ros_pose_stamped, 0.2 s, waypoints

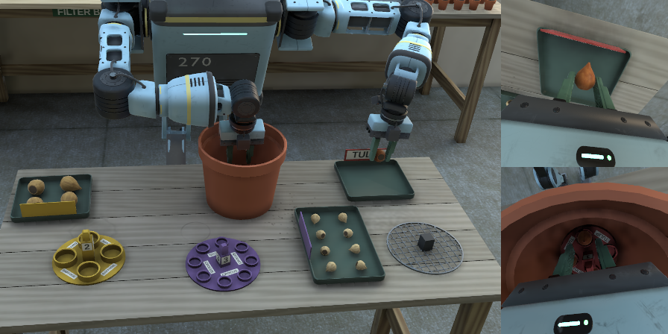R 378 51 856, -20 0 -98, -2 100 1, 39. L 355 452 835, 1 -9 -100, 1 100 -9, 35. Base. Camera 1711 -147 1780, -81 14 -58, 13 99 5
right_pose: {position: {x: 0.3784, y: 0.0507, z: 0.8563}, orientation: {x: 0.012, y: -0.995, z: -0.003, w: 0.099}}
right_gripper: {position: 0.0394}
left_pose: {position: {x: 0.3547, y: 0.4515, z: 0.8346}, orientation: {x: 0.003, y: 0.999, z: -0.046, w: 0.003}}
left_gripper: {position: 0.0349}
base: {forward: 0.0000, left: 0.0000, turn_left: 0.000}

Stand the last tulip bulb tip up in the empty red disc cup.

right_pose: {position: {x: 0.3798, y: 0.0623, z: 0.9158}, orientation: {x: 0.016, y: -0.994, z: -0.045, w: 0.101}}
left_pose: {position: {x: 0.3617, y: 0.4050, z: 0.8945}, orientation: {x: -0.149, y: 0.980, z: -0.131, w: -0.018}}
left_gripper: {position: 0.0320}
base: {forward: -0.0001, left: 0.0000, turn_left: 0.000}
